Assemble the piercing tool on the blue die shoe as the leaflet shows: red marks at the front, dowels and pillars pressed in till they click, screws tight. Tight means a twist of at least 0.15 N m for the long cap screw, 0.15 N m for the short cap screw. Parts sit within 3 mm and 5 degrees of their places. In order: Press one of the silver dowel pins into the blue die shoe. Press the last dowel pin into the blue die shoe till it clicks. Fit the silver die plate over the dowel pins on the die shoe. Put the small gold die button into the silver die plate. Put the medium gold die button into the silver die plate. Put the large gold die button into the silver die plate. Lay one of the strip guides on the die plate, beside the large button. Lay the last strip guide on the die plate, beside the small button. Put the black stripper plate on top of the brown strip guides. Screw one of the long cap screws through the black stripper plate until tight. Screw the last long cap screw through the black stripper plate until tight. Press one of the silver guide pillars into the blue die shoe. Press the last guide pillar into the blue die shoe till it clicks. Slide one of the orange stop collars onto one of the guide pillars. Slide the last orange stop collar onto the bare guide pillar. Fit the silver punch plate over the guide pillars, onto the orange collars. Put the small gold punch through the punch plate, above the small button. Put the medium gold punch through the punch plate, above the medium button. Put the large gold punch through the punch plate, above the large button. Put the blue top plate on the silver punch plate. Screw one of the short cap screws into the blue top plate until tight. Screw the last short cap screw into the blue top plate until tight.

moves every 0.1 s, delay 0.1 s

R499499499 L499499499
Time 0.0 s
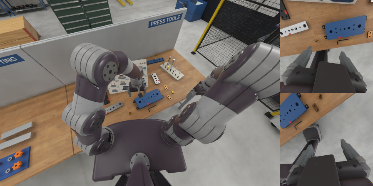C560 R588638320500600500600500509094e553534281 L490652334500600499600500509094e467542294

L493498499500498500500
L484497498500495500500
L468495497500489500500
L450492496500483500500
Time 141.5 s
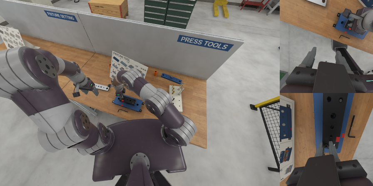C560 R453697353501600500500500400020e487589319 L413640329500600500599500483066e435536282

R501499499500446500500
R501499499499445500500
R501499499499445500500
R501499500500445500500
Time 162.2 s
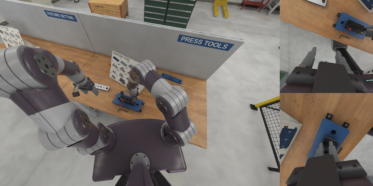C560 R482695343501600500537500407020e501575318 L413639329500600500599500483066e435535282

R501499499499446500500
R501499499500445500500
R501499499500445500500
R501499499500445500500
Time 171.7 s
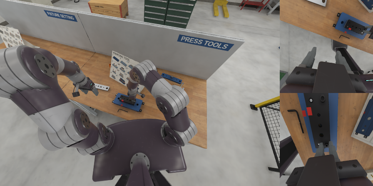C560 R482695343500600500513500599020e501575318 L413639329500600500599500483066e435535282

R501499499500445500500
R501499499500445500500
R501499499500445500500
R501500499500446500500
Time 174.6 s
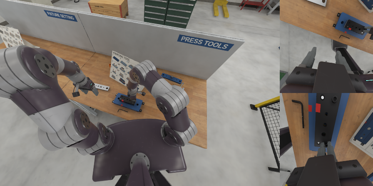C560 R482695343501600500511500599011e501575318 L413639329500600500599500483066e435535282

R501499499500556500500
R501499499501556500500
R501499499501556500500
R501499499500556500500
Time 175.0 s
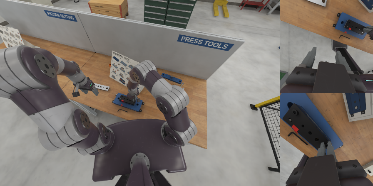C560 R482695343501600500586499550011e501575318 L413639329500600500599500483066e435535282

R501499499500556501500
R501499499501556501500
R501499499501556500500
R501499499500556500500
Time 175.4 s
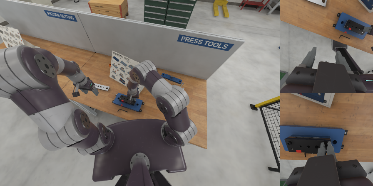C560 R482695343501600500598499480011e501575318 L413639329500600500599500483066e435535282

R501499499500557500500
R501499499500557500500
R501499499501556500500
R501499499501555500500
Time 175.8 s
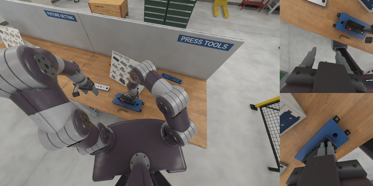C560 R482695343501600499551499414011e501576318 L413639329500600500599500483066e435535282

R501499499501556500500
R501499499501556501500
R501498499501556501500
R501498499501544500500
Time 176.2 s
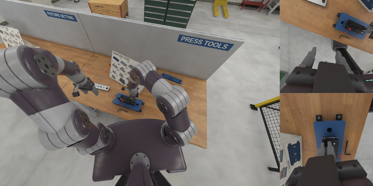C560 R482695343500600500461500408011e502575318 L413639329500600500599500483066e435535282

R501498499500521500500
hold
hold
R501498499500500500510
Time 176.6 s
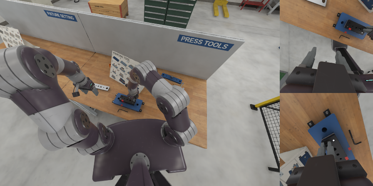C560 R482695343501600500436500423011e502575318 L413639329500600500599500483066e435535282

R501498499500500500509
hold
hold
R501500499500499500500
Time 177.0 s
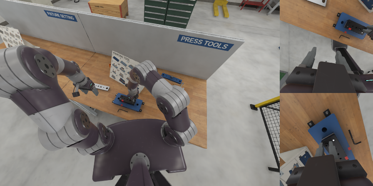C560 R482695343501600500436500423020e502575318 L413639329500600500599500483066e435535282

R501500499500492500500
R501500499500483500500
R501500499500467500500
R501500499500453500500
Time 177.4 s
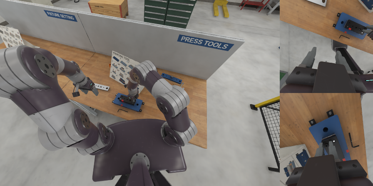C560 R482695343501600500451500413020e501575318 L413639329500600500599500483066e435535282

R501500499500446500500
R501499499500445500500
R501499499500445500500
R500499499499446500500
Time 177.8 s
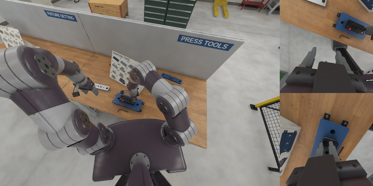C560 R482695343501600500537500407020e501575318 L413639329500600500599500483066e435535282

R500499499499446500500
R501499500500445500500
R501499500500445500500
R501499499499446500500
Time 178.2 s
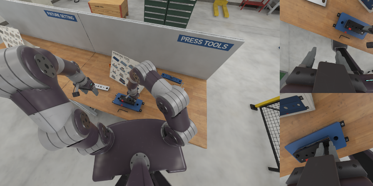C560 R482695343501600500593499463020e501576318 L413639329500600500599500483066e435535282

R501499499499446500500
R501499499500445500500
R501499499500445500500
R501499499500445500500
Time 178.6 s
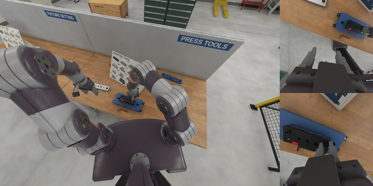C560 R482695343501600500595499532020e501576318 L413639329500600500599500483066e435535282

R501499499500445500500
R501499499500446500500
R501499499500446500500
R501500499500445500500
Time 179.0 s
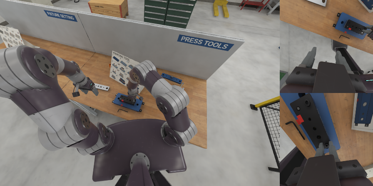C560 R482695343500600500532500595020e501575318 L413639329500600500599500483066e435535282

R501500500500445500500
R501499500500446500500
R501499499500446500500
R501499499500445500500
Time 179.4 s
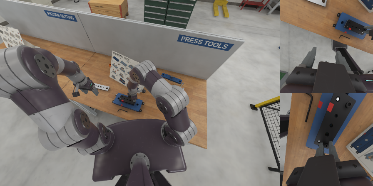C560 R482695343500600500463500593020e501576318 L413639329500600500599500483066e435535282

R501499499500445500500
R501499499500445500500
R501499499500445500500
R501499499500446500500
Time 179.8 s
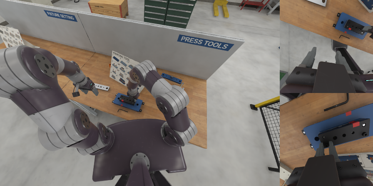C560 R482695343500600500407501536020e501575318 L413639329500600500599500483066e435535282

R501499499500446500500
R501499499500449500500
R501499499500468500500
R501499499500488500500
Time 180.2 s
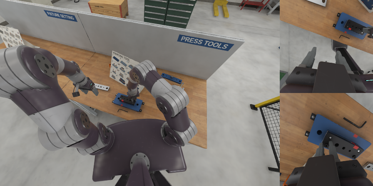C560 R482695343501600500407501463020e501575318 L413639329500600500599500483066e435535282

hold
R501500499500500500481
hold
hold
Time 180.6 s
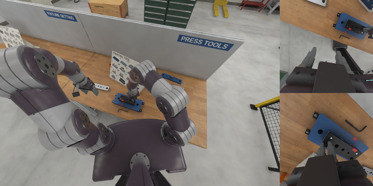C560 R482695343501600500409501459012e501575318 L413639329500600500599500483066e435535282

hold
R500499499500504501500
R500499499500523501500
R500499499501544500500
R501499499501555500500
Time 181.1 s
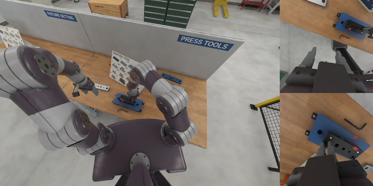C560 R482695343501600500402501481012e501575318 L413639329500600500599500483066e435535282

R501499499500556500500
R501499499500556500500
R501499499500556500500
R501499499501555500500
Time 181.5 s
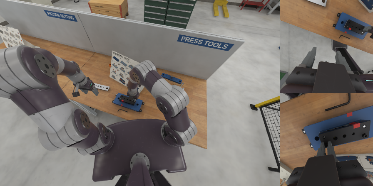C560 R482695343501600500414501551012e501575318 L413639329500600500599500483066e435535282

R501499499501556500500e499499503
R501499499500556501500 Le500499502
R501499499500556501500
R501499499500557500500
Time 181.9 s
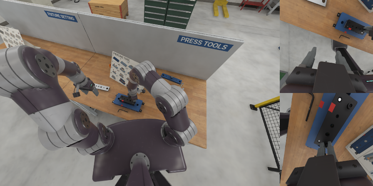C560 R482696343501600500479500598012e501576318 L413640329500600500599500483066e435536282

R501499499500556500500
R501499499501556500500
R501499498501557500500
R501499498500557500500
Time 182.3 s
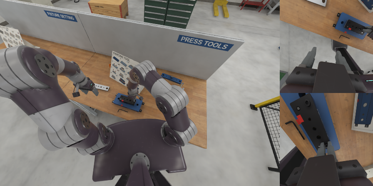C560 R482696343501600500558500581012e501576318 L413640329500600500599500483066e435535282

R501499498500556500500
R501499498500556500500
R501499498500555500500
R501499498500556500500
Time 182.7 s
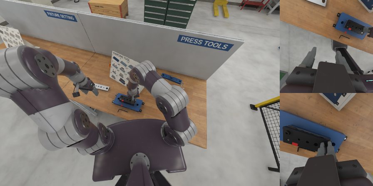C560 R482696343501600500599499511012e501576318 L413640329500600500599500483066e435535282

R501499498500556500500
R501499498501557500500
R500499498501556500500
R500499498500556501500
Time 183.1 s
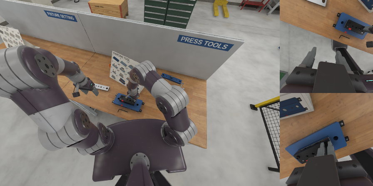C560 R482696343501600500575499434012e501576318 L413640329500600500599500483066e435535282

R500499498500555501500
R500499499501556501500
R500499499501557500500
R500498499501556500500
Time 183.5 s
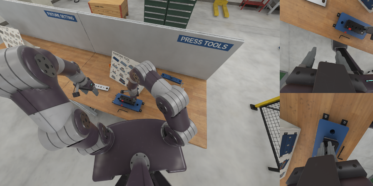C560 R482696343501600500502500400012e501576318 L413640329500600500599500483066e435535282

R500498499501552500500
R500498499501533501500
R500498499501512500500
R500498499500502500500
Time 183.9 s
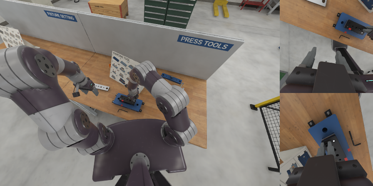C560 R482696343501600500437500422012e501576318 L413640329500600500599500483066e435535282

hold
hold
R500498499500499500510
R500498499500499500508
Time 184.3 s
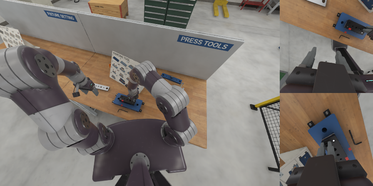C560 R482696343501600500436500423012e501576318 L413640329500600500599500483066e435535282

hold
hold
R501500499500499501500
R502500499500493501500
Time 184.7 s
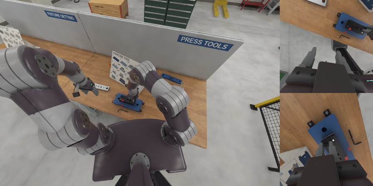C560 R482696343501600500436500423020e501576318 L413640329500600500599500483066e435535282

R502500499500483500500
R501500499500467500500
R500500499500453500500
R501499499500447500500
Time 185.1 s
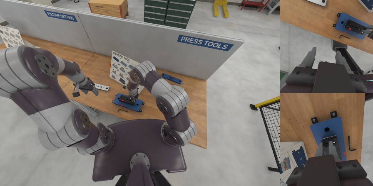C560 R482696343501600500467500405020e501576318 L413640329500600500599500483066e435535282

R501499500500446500500
R501499500500446500500
R501499499500446500500
R501499499500446500500
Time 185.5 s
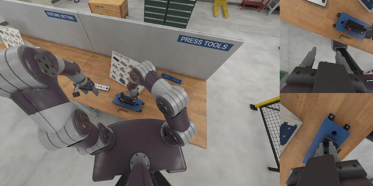C560 R482696343501600500545500411020e501576318 L413640329500600500599500483066e435535282

R501500499499445500500
R501500499499445500500
R501499499500446500500
R501499499500446500500
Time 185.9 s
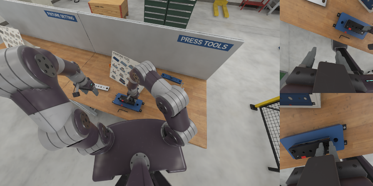C560 R482696343500600500598499481020e501576318 L413640329500600500599500483066e435535282

R501499499500446500500
R501499499500445500500
R501499499500445500500
R501499499500446500500
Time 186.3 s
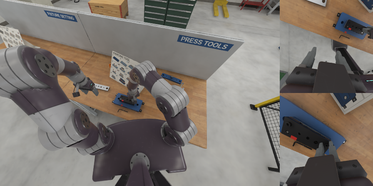C560 R482696343500600500587500550020e501576318 L413640329500600500599500483066e435535282

R501499500500446500500
R501499500500446500500
R501499499500445499500
R501499499500446499500
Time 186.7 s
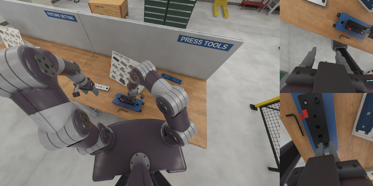C560 R482696343501600500514500599020e501576318 L413640329500600500599500483066e435535282

R501499499500449500500
R501500499500468500500
R501500499500489500500
R501499499500498500500
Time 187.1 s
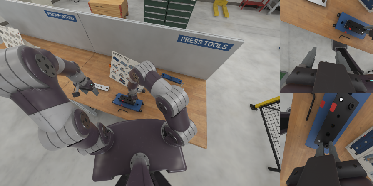C560 R482696343501600500466501594020e501576318 L413640329500600500599500483066e435535282

R501499500500500500480
hold
R501499499
hold
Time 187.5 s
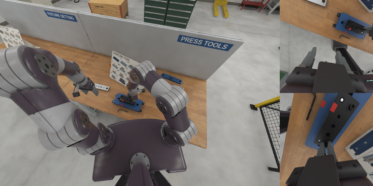C560 R482696343501600500465501594012e501576318 L413640329500600500599500483066e435535282

R501499499500504500500
R501499499501521500500
R501499499501540501500
R501499499500549501500
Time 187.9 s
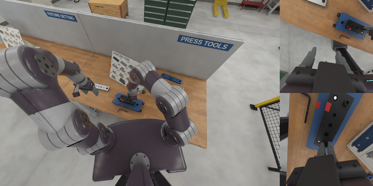C560 R482696343501600500486500599012e501576318 L413640329500600500599500483066e435535282

R501499499500550500500
R501499499500551500500
R501499499500551500500
R501499499500550500500
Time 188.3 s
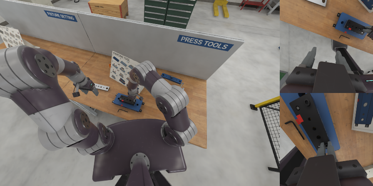C560 R482696343501600500557500582012e501576318 L413640329500600500599500483066e435535282

R501499499501551500500
R501499499501551500500
R501499499500551500500
R501499499500551500500
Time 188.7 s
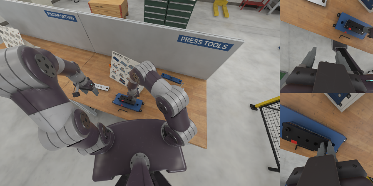C560 R482696343501600500598499521012e501576318 L413640329500600500599500483066e435535282

R501499499501551500500
R501499499501550500500
R501499499500551500500
R501499499500552501500
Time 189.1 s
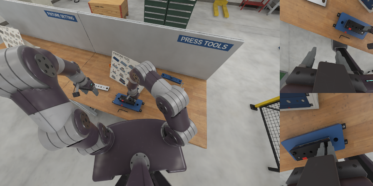C560 R482696343501600500586499448012e501576318 L413640329500600500599500483066e435535282

R501499499501551500500
R501499499501551500500
R501499499500552500500
R501499499500552501500
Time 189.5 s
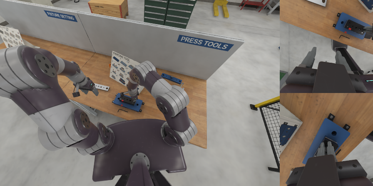C560 R482696343501600500527500404011e501576318 L413640329500600500599500483066e435535282

R501499499501548500500
R501499499500530500500
R501499499500512500500
hold
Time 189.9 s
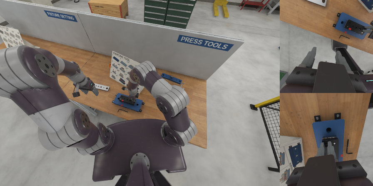C560 R482696343501600499473500404012e501576318 L413640329500600500599500483066e435535282

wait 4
R501500499
hold
hold
R501500499500522500500
R501500499501541500500
R501500499501532500500
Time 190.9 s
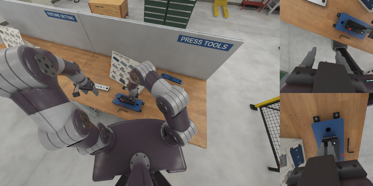C560 R482696343501600499460500408012e501577318 L413640329500600500599500483066e435535282

R501500499500512500500
hold
hold
R501499499
